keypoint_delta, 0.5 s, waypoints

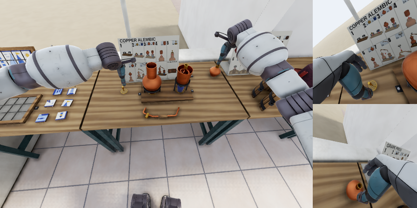R 470 475 739, 0 100 0, 58 0 81, 73, tips 21 11 153, 34 104 155, 9 105 155. L -215 491 549, 0 100 -1, 31 -1 -95, 72, tips 22 -12 153, 34 -104 155, 9 -104 154. Base. Head 5 55. Camera 622, 0 82 58, 100 0 0

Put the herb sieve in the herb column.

R500500500498500496503501504t500500500i500499500m500500500 L473536501509501500488500501t500501500i500500500m500500500 B500500500
